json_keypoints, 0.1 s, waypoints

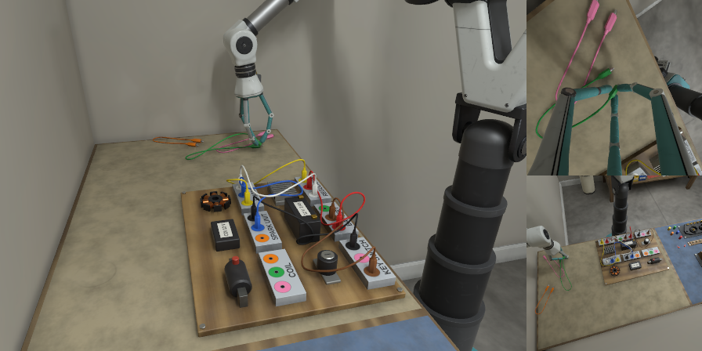R 191 -600 28, -14 6 -99, -15 99 8, 11, tips 0 -11 199, 11 6 200, -10 6 201. Base. Camera 785 384 474, -48 -76 -44, -85 53 0
{"arm": {"points": [207.7, -607.3, 146.8, 193.3, -615.8, 27.0, 188.7, -585.0, 29.4], "thumb": [0.0, -11.4, 199.1], "index": [11.2, 6.4, 200.3], "middle": [-10.0, 6.4, 200.5]}, "base": [0.0, 0.0, 0.000]}

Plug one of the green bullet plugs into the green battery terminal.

{"arm": {"points": [210.3, -608.2, 154.9, 195.1, -611.1, 35.5, 192.2, -591.4, 37.1], "thumb": [0.0, -4.9, 197.1], "index": [0.2, -0.1, 195.7], "middle": [1.5, -1.1, 196.0]}, "base": [0.1, -0.6, 0.000]}
